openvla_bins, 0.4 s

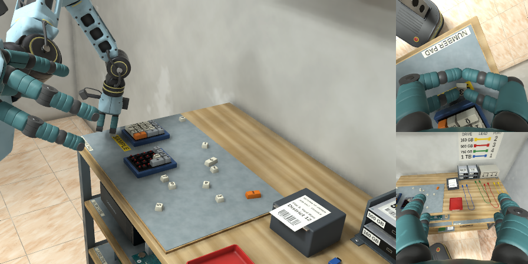R -156 -34 555, 76 26 60, 46 45 -77, 112, tips 19 -66 131, 19 66 131, -19 66 131, -19 -66 131. L -273 3 1391, -24 86 45, -8 -48 87, 0, tips 19 7 108, 19 -7 108, -19 -11 109, -19 10 109. Base. Camera 705, 5 -88 -48

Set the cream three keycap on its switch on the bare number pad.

128 128 128 128 128 128 255 128 128 128 128 128 128 128 128 128 128 128 128 142 131 106 129 115 121 0 128 128 128 128 128 128 128 128 128 128 128 128 128 128 128
